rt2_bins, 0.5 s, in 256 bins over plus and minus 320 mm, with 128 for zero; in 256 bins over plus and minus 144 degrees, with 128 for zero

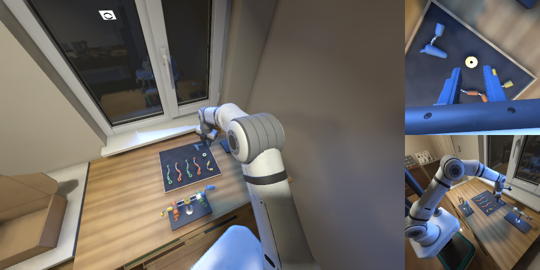R 310 600 918, 3 1 -100, 37 -93 0, 30. Base. Head 52 47. Camera -28 212 1547, 42 53 -73, 78 -62 0

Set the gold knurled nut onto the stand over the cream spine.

0 123 129 115 128 129 130 185 128 128 128 128 128
